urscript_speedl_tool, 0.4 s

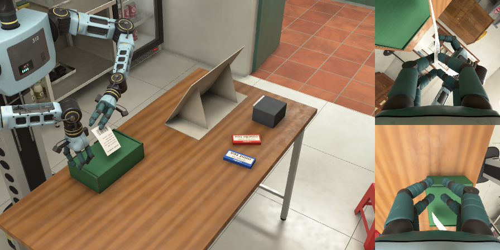R -384 1046 1147, 0 100 0, -80 0 59, 12, tips 19 -14 131, 19 14 131, -19 14 131, -19 -14 131. L -348 1003 1304, -29 26 -92, 52 -76 -38, 0, tips 19 6 130, 19 -4 130, -19 -6 130, -19 4 130. Base. Camera 1984, 0 61 79, 100 0 0

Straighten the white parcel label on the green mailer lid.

speedl(in_tool([-0.037, 0.000, 0.010, 0.00, 0.00, 0.00]), a=5) # right
rq_move(227) # right
set_thumb([0.000, 0.000, 0.000]) # right
set_index([0.000, 0.000, 0.000]) # right
set_middle([0.000, 0.000, 0.000]) # right
set_ring([0.000, 0.000, 0.000]) # right
speedl(in_tool([0.038, -0.058, 0.018, 0.28, 0.10, 0.12]), a=5) # left
rq_move(254) # left
set_thumb([0.000, 0.000, 0.000]) # left
set_index([0.000, 0.000, 0.000]) # left
set_middle([0.000, 0.000, 0.000]) # left
set_ring([0.000, 0.000, 0.000]) # left
set_base([0.000, 0.000, 0.000])
